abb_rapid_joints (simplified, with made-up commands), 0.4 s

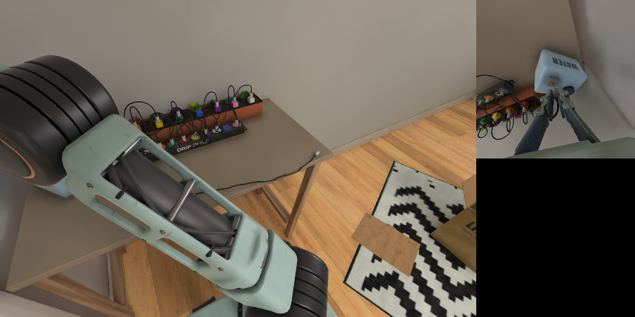R joints -45 41 3 61 -33 63 69, 598 422 961, 53 -9 -84, 18 98 2, 11. Torso joints 210. Base. Camera -7 100 1348, 63 -30 -71, -43 -90 0
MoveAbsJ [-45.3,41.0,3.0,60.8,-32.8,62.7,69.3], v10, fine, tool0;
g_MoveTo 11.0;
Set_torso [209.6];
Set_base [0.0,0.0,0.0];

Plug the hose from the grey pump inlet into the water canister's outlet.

MoveAbsJ [-45.7,40.5,2.1,64.0,-33.8,59.7,71.3], v40, fine, tool0;
g_MoveTo 0.0;
Set_base [0.1,0.0,0.0];
